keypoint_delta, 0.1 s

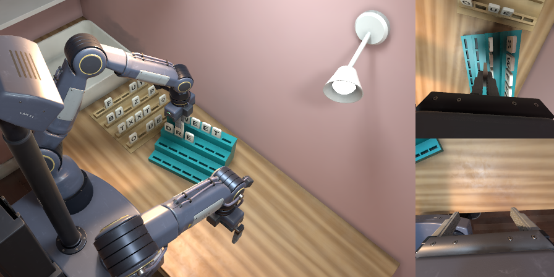R 98 1061 488, 0 100 0, 75 0 -67, 110. L -30 1138 911, -1 100 1, 60 0 80, 7. Base. Camera 1342, 5 80 60, 100 -6 0

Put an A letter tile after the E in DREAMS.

R500500500 L554502487496500495509500503 B500500500
